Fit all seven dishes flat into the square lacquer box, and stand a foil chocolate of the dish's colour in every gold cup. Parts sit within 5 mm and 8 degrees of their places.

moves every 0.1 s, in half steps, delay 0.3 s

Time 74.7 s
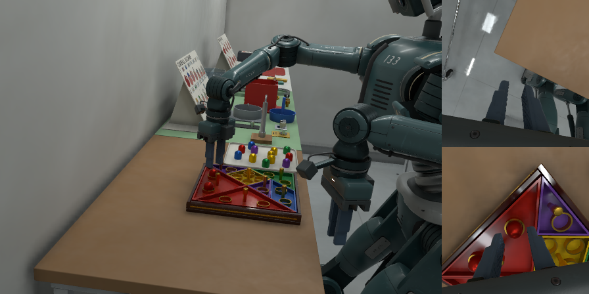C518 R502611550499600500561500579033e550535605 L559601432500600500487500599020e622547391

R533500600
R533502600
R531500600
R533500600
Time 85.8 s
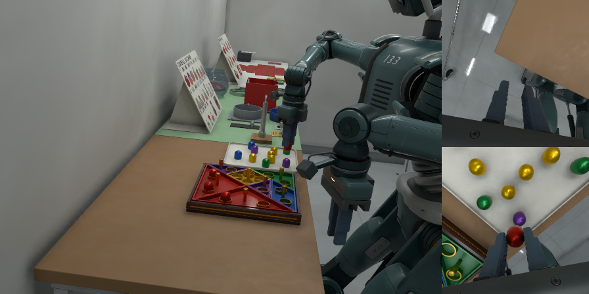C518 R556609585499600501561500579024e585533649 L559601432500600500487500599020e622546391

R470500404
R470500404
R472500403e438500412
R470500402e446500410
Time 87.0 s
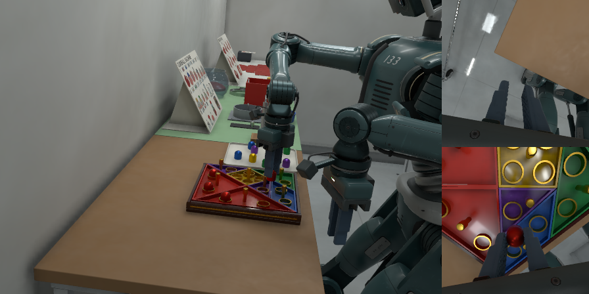C518 R538610520500600500561500579024e547537590 L559601432500600500487500599020e622547391

R493528482
hold
R498500502
hold
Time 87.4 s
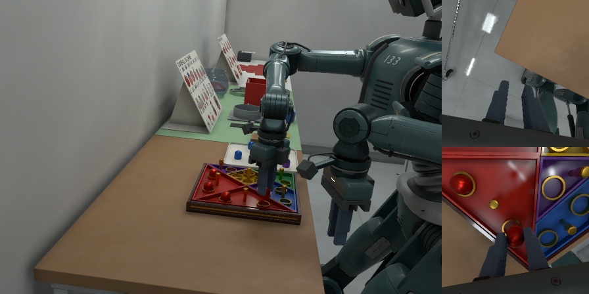C518 R534617507500600500561500579024e546542579 L559601432500600500487500599020e622547391

hold
R498506500
R498514502
R500518502
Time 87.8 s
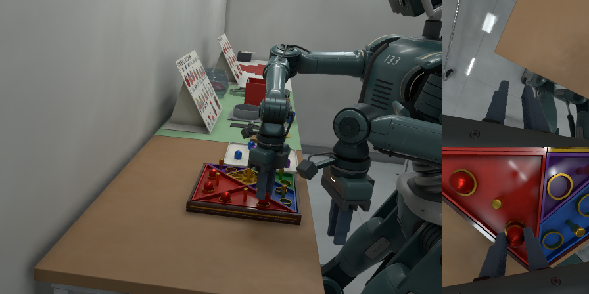C518 R534617507499600499561501579024e546542579 L559601432500600500487500599020e622547391

R500516500
hold
R500502500500500502500
hold
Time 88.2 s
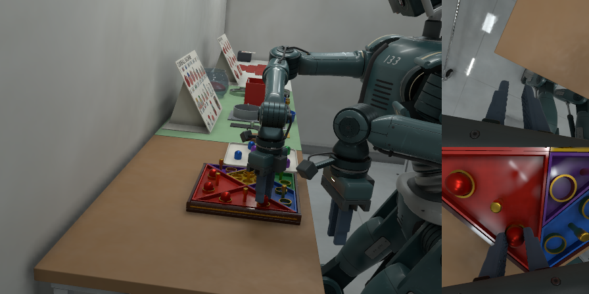C518 R534620507499600499561501579024e546544579 L559601432500600500487500599020e622547391

R500500502500500500500
R500500500500500500509
R500500500
hold
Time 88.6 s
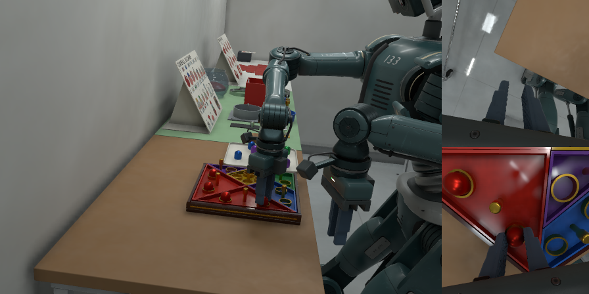C518 R534621507499600499561501579024e546544579 L559601432500600500487500599020e622547391

hold
R500494500
R499460504
R497428514
R495438548
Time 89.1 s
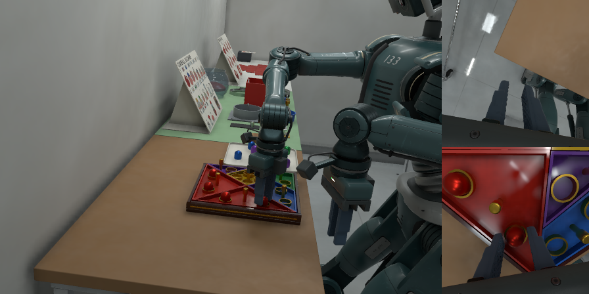C518 R534620507499600499561502579033e546544579 L559601432500600500487500599020e622547391

R490466584
R487488599500502498500
R486498603
R488500604500502498500
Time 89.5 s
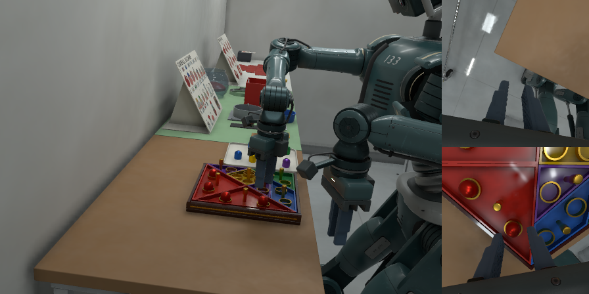C518 R533609515498600499561502579033e547537591 L559601432500600500487500599020e622547391

R488500604
R486500603502502500500e535488582
R486500603502502500500
R486500603
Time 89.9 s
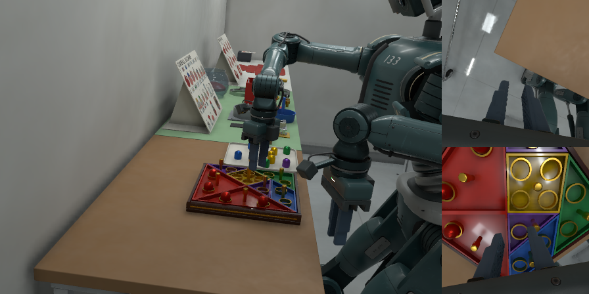C518 R529608538499600499562501578033e552536611 L559601432500600500487500599020e622547391

R488502604500502498500
R485502605
R486500603502502500500
R486502603502502500500
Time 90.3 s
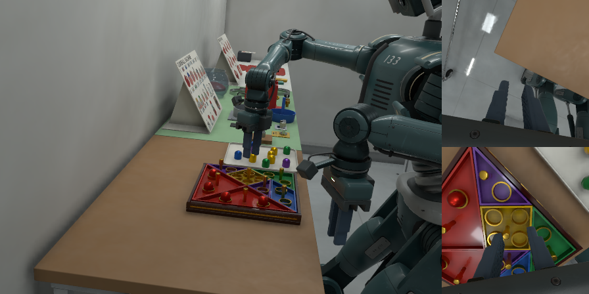C518 R526608561499600499563501578033e562535628 L559601432500600500487500599020e622547391

R486508603e546500544
R487518599500502500500e545504540
R488528591e537508530
R491542567e523518519
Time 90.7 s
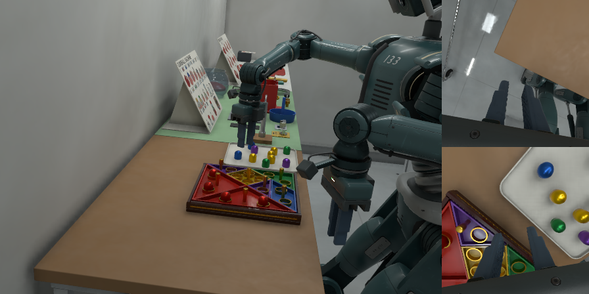C518 R523608584499600500564500577033e573535640 L559601432500600500487500599020e622547391

R494546542502502500500e509522508
R498532518e500512500
hold
hold
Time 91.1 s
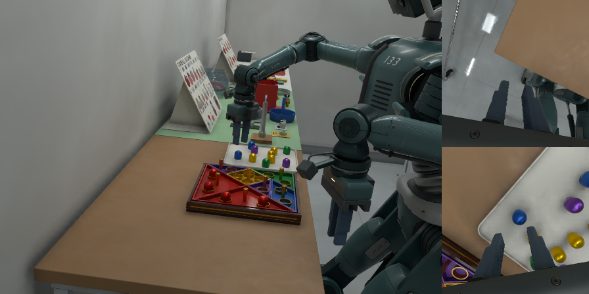C518 R521616602499600500565500576033e579538645 L559601432500600500487500599020e622546391

hold
hold
hold
R498512500
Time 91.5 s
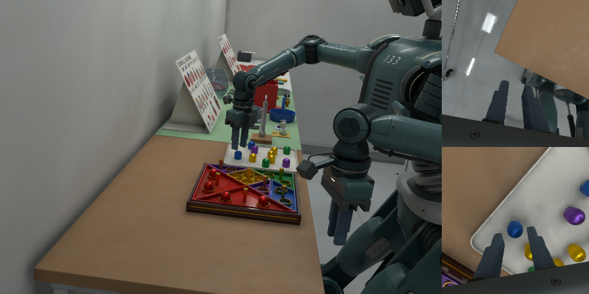C518 R521618603499600501565500576033e578539645 L559601432500600500487500599020e622546391

R500524500500500500497
R500528500
R500524500
R500514500500500500497
hold
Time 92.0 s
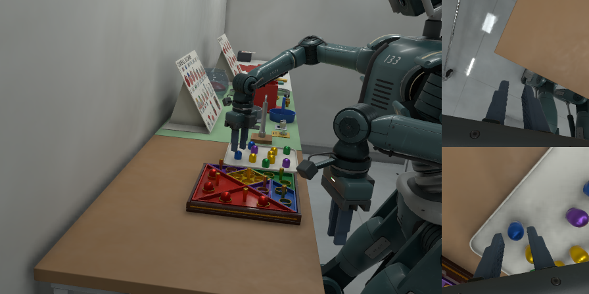C518 R520622603499600501565500576030e578541644 L559601432500600500487500599020e622546391

R500500500500500500497
hold
R500500500500500500497
hold
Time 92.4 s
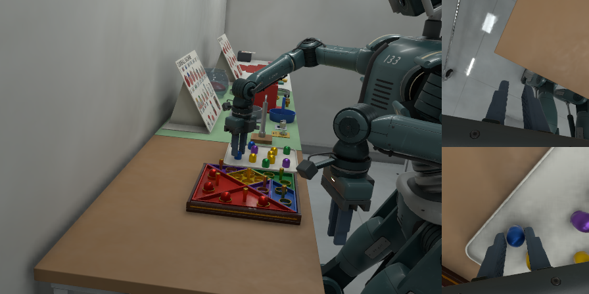C518 R520624603499600501565500576025e577541644 L559601432500600500487500599020e622546391

R500494500
R500460498
R501424494
R507414475
R516422452
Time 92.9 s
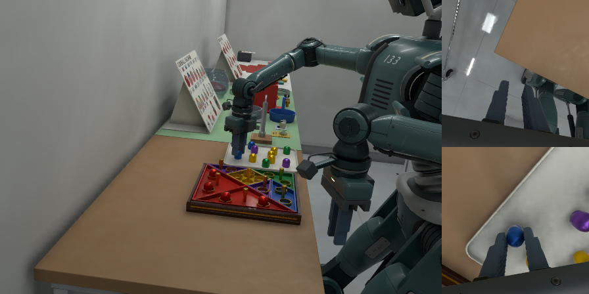C518 R520618602499600501565500576024e578540645 L558601432500600500487500599020e622546391

R522446429
R525472413e469476473
R529488406
R529496404
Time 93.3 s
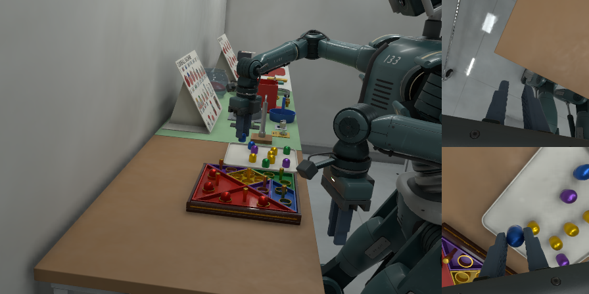C518 R523604593499600501565500576024e577534644 L559601432500600500487500599020e622546391

R529500404
R529502404
R529500404
R529500404
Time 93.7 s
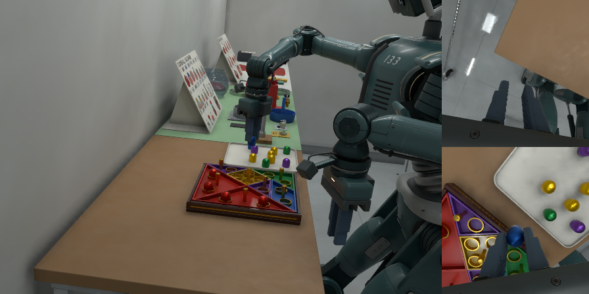C518 R530603572499600501565500576024e568531635 L559601432500600500487500599020e622547391

R529500404
R530500402e456496422
R529500404e461494419
R529500404e466498416
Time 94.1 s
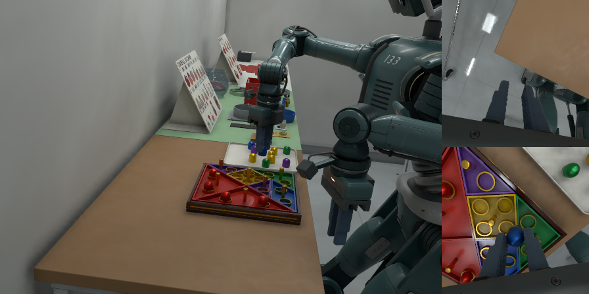C518 R537603550499600501565500576024e557532621 L559601432500600500487500599020e622547391

R529504404
R529510406
R527528416
R522546429
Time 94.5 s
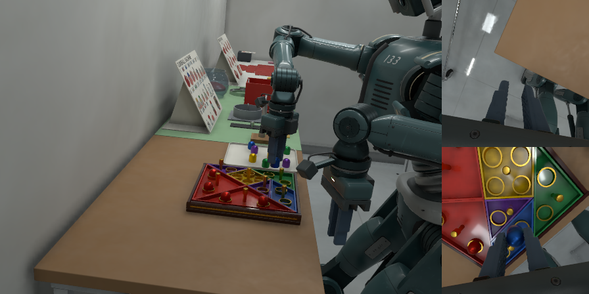C518 R543603528499600500565500576024e549531602 L559601432500600500487500599020e622546391

R512558458
R503556484
R500536500
hold
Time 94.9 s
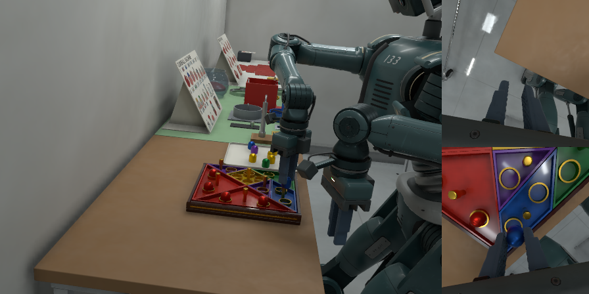C518 R548612513499600500565500576024e546538586 L559601432500600500487500599020e622546391

hold
hold
R498506500
R498514500
R500518500
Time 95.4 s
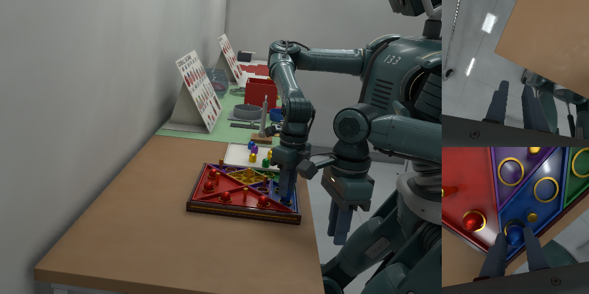C518 R548617513499600500565501576024e546540585 L559601432500600500487500599020e622546391

R502516500
hold
R500502500
hold
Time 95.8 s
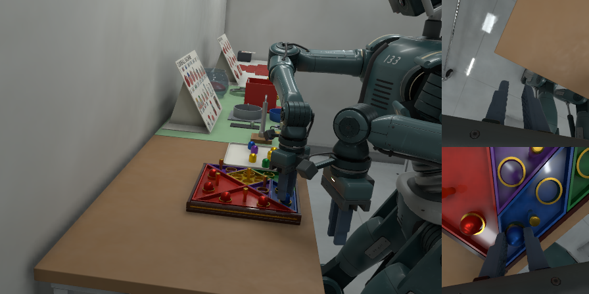C518 R548620513499600500565501576024e546542585 L559601432500600500487500599020e622546391

hold
R500502500500500500509
hold
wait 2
R500476500
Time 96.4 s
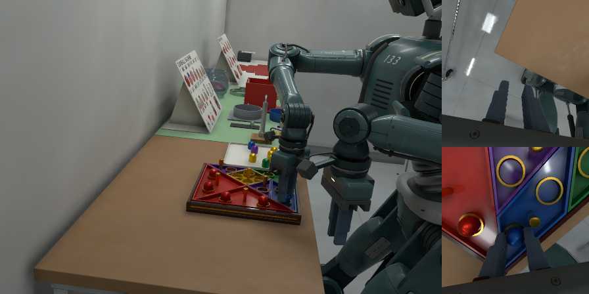C518 R548621513499600500565501576033e546542585 L559601432500600500487500599020e622546391

R500436500
R497426524
R492454564
R488482591
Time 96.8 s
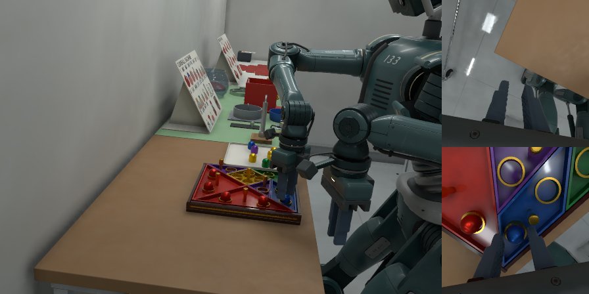C518 R548614513499600500565501576033e546539586 L559601432500600500487500599020e622546391

R488496602
R488500604e531488600
R487500606e539484593
R487500606
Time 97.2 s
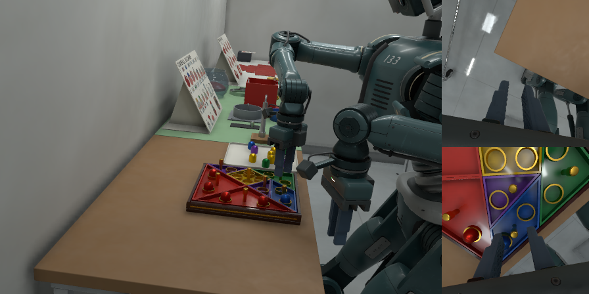C518 R546608531499600499565501576033e550534604 L559601432500600500487500599020e622546391

R488500604
R488500604
R488500604
R486500603
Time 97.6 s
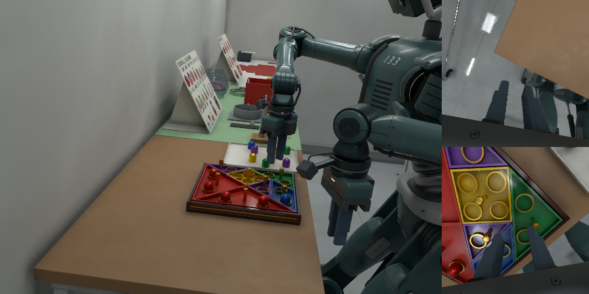C518 R543608554499600500565501576033e560532625 L559601432500600500487500599020e622547391

R488500604
R488500604e568498556
R488500604
R485502605
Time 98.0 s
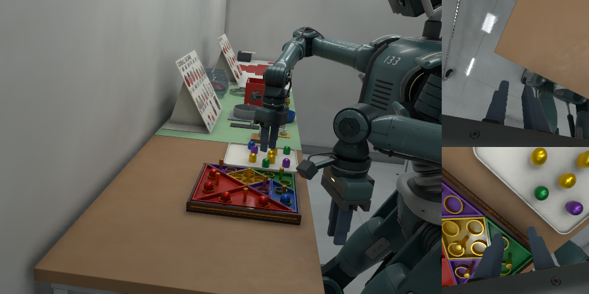C518 R540608577499600500565501576033e575533642 L559601432500600500487500599020e622547391

R485502605
R486502603
R488504604
R488512602
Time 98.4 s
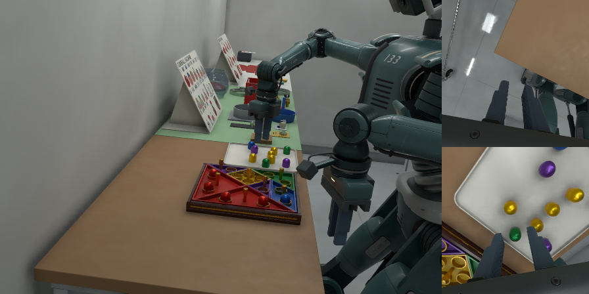C518 R537608601499600500565500576033e590534651 L559601432500600500487500599020e622546391

R487522599
R490536582
R493548554e504508501
R497542528e498506500
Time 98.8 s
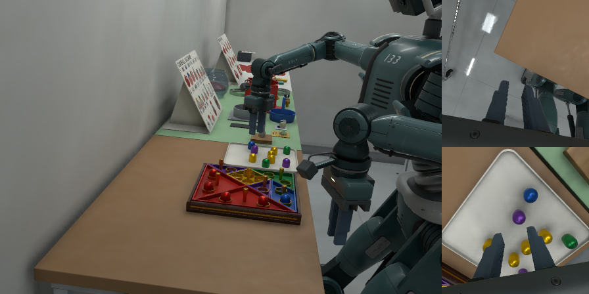C518 R534611624499600501565500576033e600537656 L559601432500600500487500599020e622546391

R498518510e498504500
R500504502e500500500
Re500498500
hold
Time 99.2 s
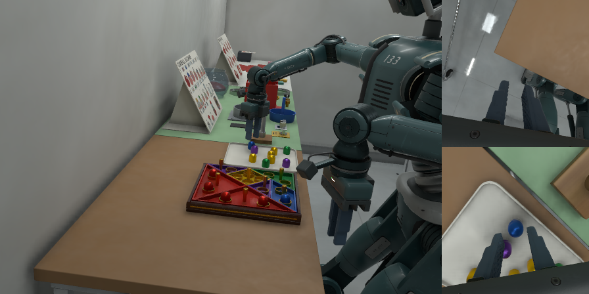C518 R533619631500600501565500576033e600538656 L559601432500600500487500599020e622546391

R500506498
R500518498
R500526498498500500497
R500526500
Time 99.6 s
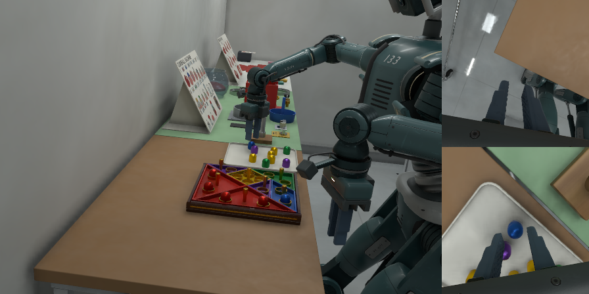C518 R533619631499600501565500576033e600538656 L559601432500600500487500599020e622546391

R500518500500500500497
R500508500
R500502500500500500497
hold
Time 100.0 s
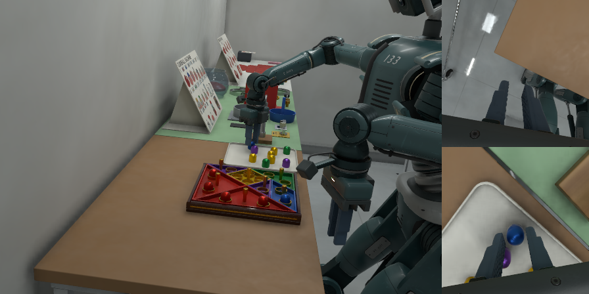C518 R533624631500600500565500576027e599540655 L559601432500600500487500599020e622546391

R500500500500500500497
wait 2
R501458494
R502418482
R506420450
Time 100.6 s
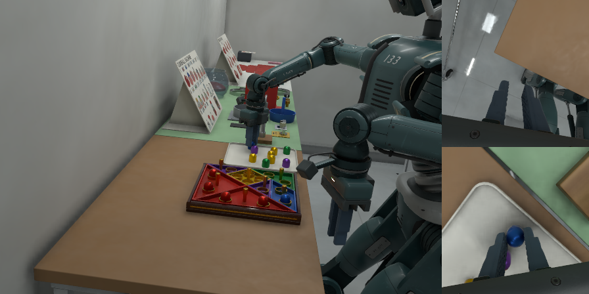C518 R533624631500600501565500576024e598540655 L559601432500600500487500599020e622546391

R512444421e489480496
R513470403e468480488
R515490395
R515498391
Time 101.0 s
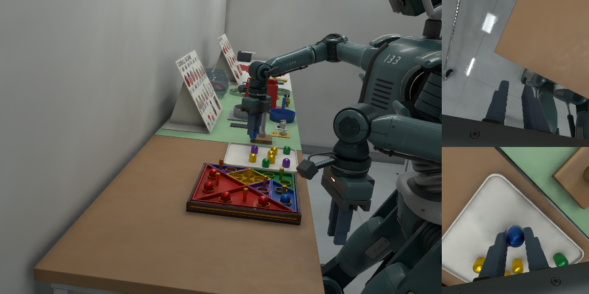C518 R534610624499600500565500576024e599536656 L559601432500600500487500599020e622546391

R515500391
R515500393
R515500393e428490453
R515500391e427488449
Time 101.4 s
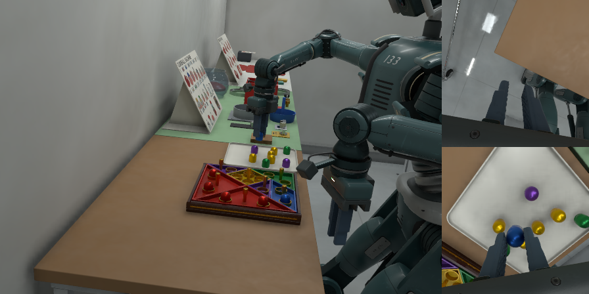C518 R537607600499600501565500576024e588534650 L559601432500600500487500599020e622547391

R517500391e426494439
R517500393e428498431
R515500393e431498425
R513500392
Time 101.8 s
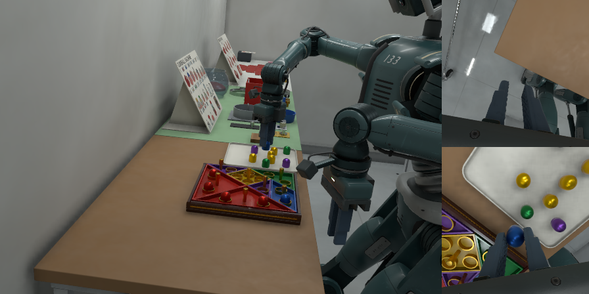C518 R541607576499600500565500576024e572532639 L559601432500600500487500599020e622546391

R515506393
R515514393
R513524401
R510536427
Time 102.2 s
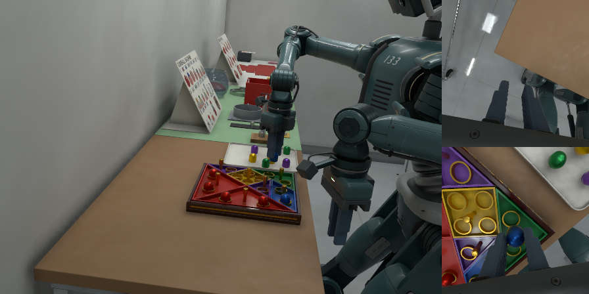C518 R545608552499600500565500576024e557532620 L559601432500600500487500599020e622547391

R507544454
R502532480
hold
hold
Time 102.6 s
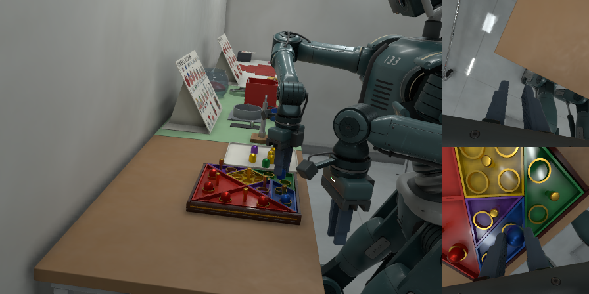C518 R547614533500600500565500576024e549538604 L559601432500600500487500599020e622547391

hold
R500508500
R500516500
R500518500
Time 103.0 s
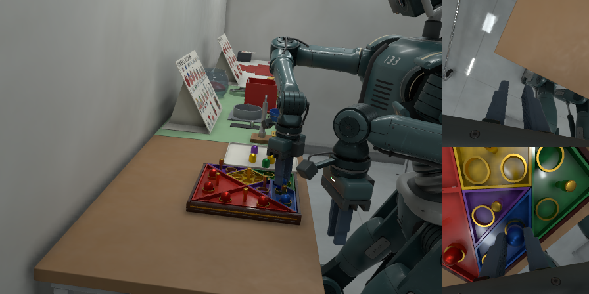C518 R548617531499600499565501576024e549539603 L559601432500600500487500599020e622547391

R500514500
R500508500
hold
hold
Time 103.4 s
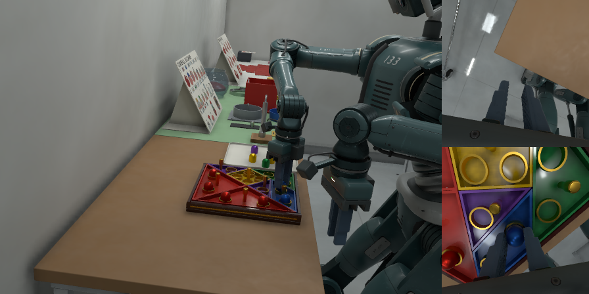C518 R548620531500600499565501576024e549541603 L559601432500600500487500599020e622547391

R500500502500500500509
hold
hold
hold
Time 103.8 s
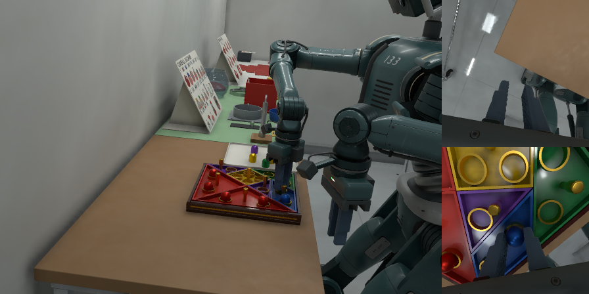C518 R548621531499600499565501576025e549541603 L559601432500600500487500599020e622547391

R500480500
R500442502
R493430525500502500500e512452533
R486452560500506500500
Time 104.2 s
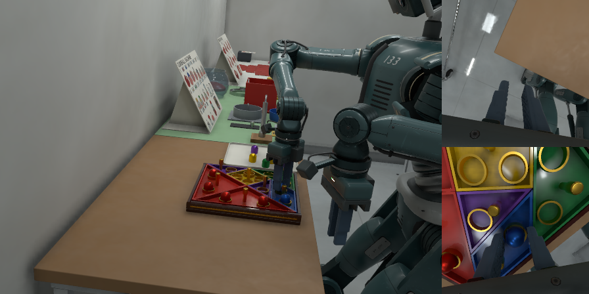C518 R548620531500600499565501576033e549540603 L559601432500600500487500599020e622547391

R481476586500508500500
R481492596500508498500
R479498598500508500500
R477502597500508500500
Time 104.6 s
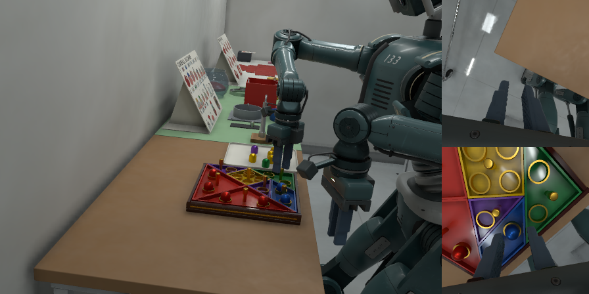C518 R545608540499600499567501574033e554533616 L559601432500600500487500599020e622546391

R477502597502510500500
R479500598502510500500e557494562
R479502596500508500500
R479506596500508500500
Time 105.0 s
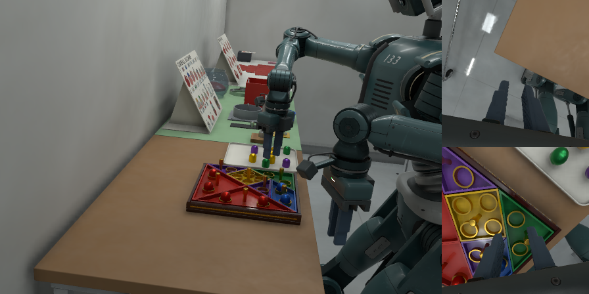C518 R540608562499600499572501569033e566533633 L559601432500600500487500599020e622546391

R479514596502510500500
R480524592502508500500
R483536574502506498500
R488546549
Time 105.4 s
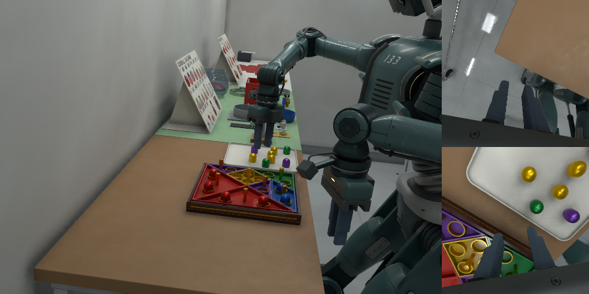C518 R536609584499600499577501564033e579534645 L559601432500600500487500599020e622546391

R493540525500502500500
hold
R500504500
hold
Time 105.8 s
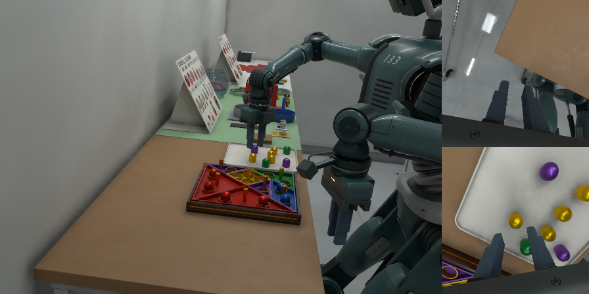C518 R532617598500600500579500561033e583538648 L559601432500600500487500599020e622546391

R500500500
R500506500
R500518500
R500526498502500500497e491502494
